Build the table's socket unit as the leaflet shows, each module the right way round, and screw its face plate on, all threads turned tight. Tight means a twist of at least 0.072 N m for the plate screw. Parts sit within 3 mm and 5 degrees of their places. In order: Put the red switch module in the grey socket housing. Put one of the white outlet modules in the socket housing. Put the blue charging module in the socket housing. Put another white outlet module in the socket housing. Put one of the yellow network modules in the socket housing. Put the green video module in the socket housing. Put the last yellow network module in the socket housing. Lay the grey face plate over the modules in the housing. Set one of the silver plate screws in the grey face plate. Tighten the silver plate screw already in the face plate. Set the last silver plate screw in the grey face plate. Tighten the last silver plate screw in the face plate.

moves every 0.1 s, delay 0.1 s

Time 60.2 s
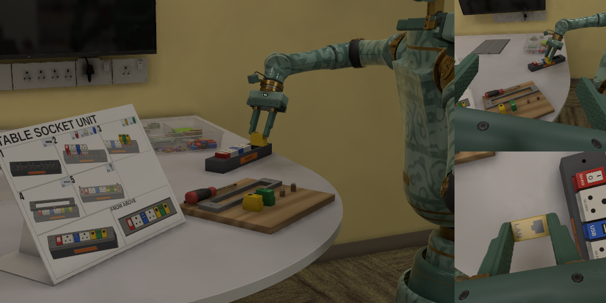C513 R522611760473587458416500555038e604557810 L594527601448508585582530548110e607594552

R490500552
R491501549
R492506540
R494511528
R497515516
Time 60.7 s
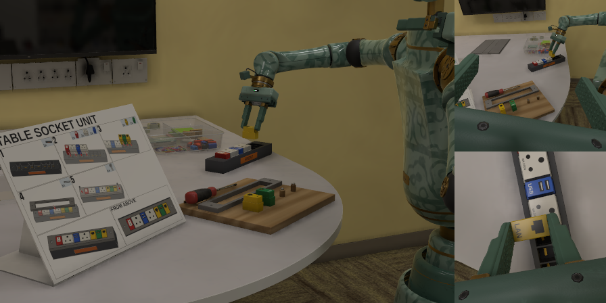C513 R517613785474587457416501554038e603557809 L594527601448508585582530548110e607594552

R499516507e496500499
R500511502e498499499
hold
hold
hold
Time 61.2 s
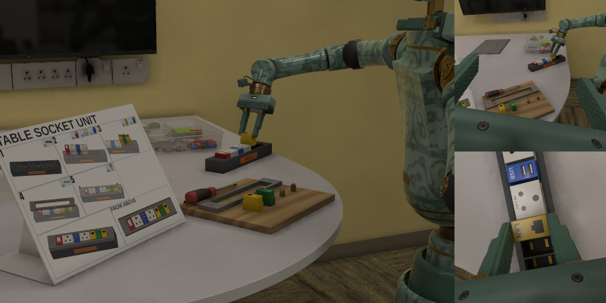C513 R516618790473587458416500554038e602558809 L594527601448508585582530548110e607593552

R500500500
R500501501
R501503501
R501504500
R500505500
R500505500
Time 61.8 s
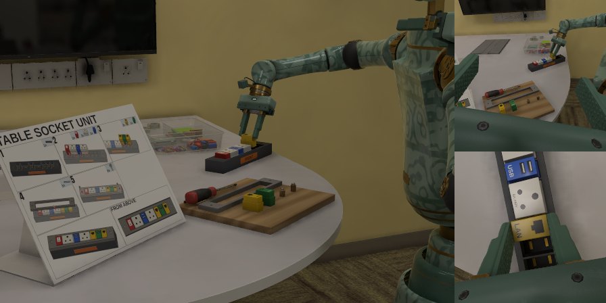C513 R516620790473587458416500554038e602558809 L594527601448508585582530548110e607594552

R500506500
R501505500
R501506500
R501505500
R500505500
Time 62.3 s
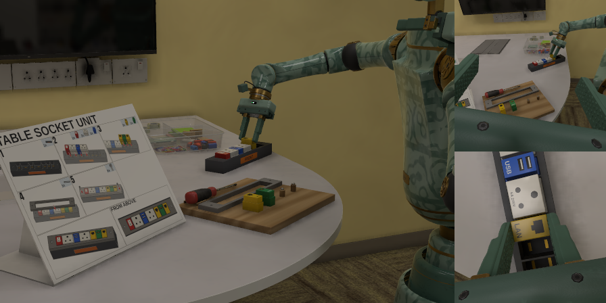C513 R516623790473587458416500554038e601559808 L594527601448508585582530548110e607594552

R500505500
R501506500
R501506500
R501505500
R501503500
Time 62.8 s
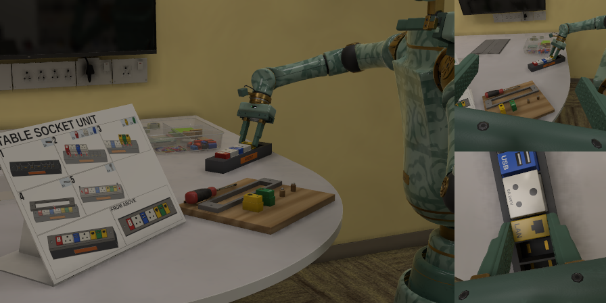C513 R516626790473587458416500554038e601560808 L594527601448508585582530548110e607594552

R501502500
hold
hold
R500500500500500500500
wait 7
R500500500500500500514
hold
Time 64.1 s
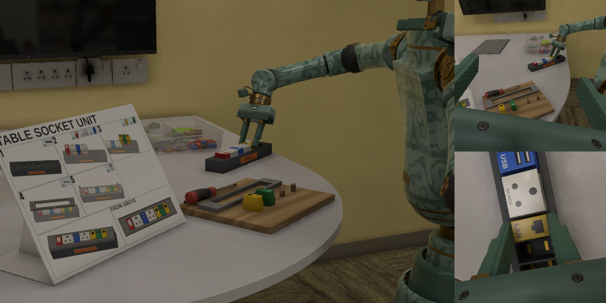C513 R516626790473587458416500554038e601561808 L594527601448508585582530548110e607594552

R500499500
R501494500
R501488500501500500504
R501479493
R501471484
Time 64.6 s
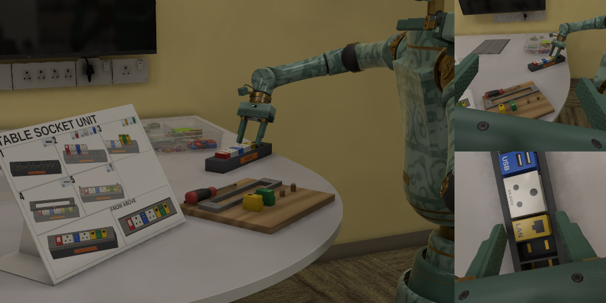C513 R516624790473587458416500554056e601560808 L594527601448508585582530548110e607594552

R501476470
R502489456
R502498448
R503500446499500501500
R503499445499501501500
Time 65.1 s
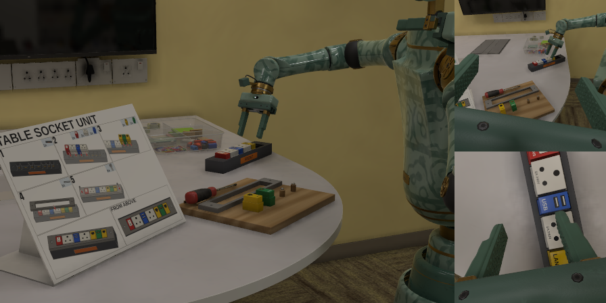C513 R517616772474587459416500554056e602558809 L594528601448508585582530548110e607594552

R504499445
R503499446
R503499446499500500500
R503499446e477507488
R503499446499501500500e475507486
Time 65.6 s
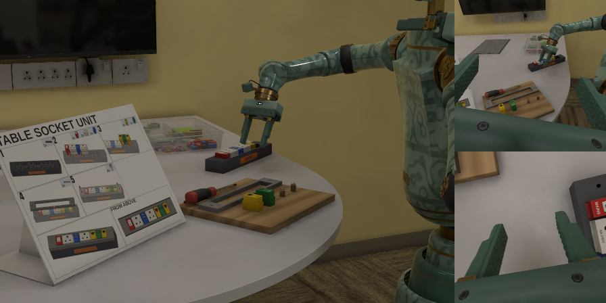C513 R518616744473587458416500555056e594562805 L594527601448508585582530548110e607594552

R503500446e473508483
R503500446
R504499446
R504499446500501501500
R503499446
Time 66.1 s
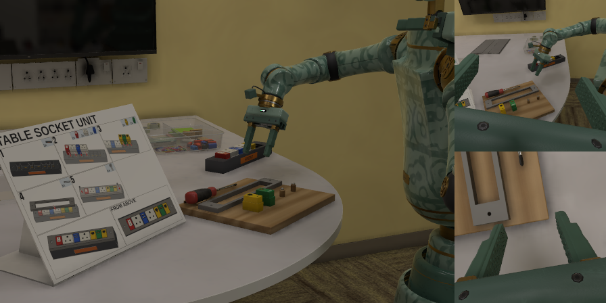C513 R520616715472587458417500556056e579566795 L594527601448508585582530548110e607594553

R503499446
R503499446499500500500
R504500446499501500500
R504500447
R504499447
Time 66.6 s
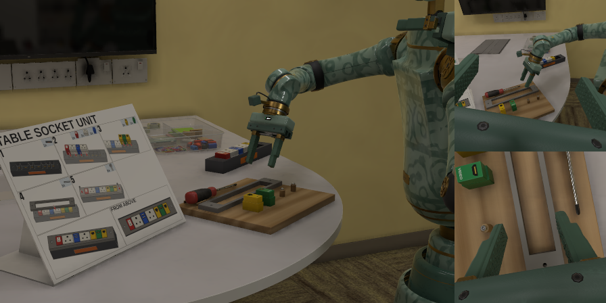C513 R521616687471586458418500557056e564571777 L594528601448508585582530548110e607594553

R503499450
R503501456
R503505467
R502508478
R501507489
